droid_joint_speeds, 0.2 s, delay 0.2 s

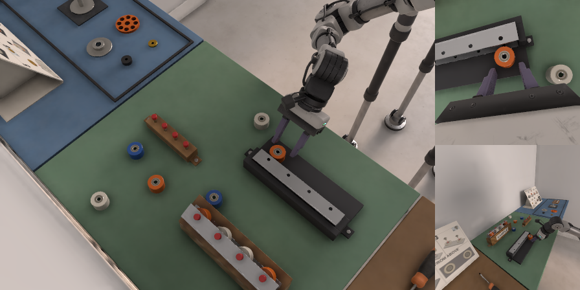R joints 72 44 -88 133 35 -91 -151, 702 31 34, 55 15 -82, 26 -97 0, 48. Torso joints 632. Base. Camera 1098 442 986, -23 -45 -86, -86 51 -4

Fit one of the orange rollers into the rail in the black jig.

[0.00, 0.00, 0.00, 0.00, 0.00, 0.00, 0.00, 0.74, 0.000, 0.000, 0.000, 0.00]
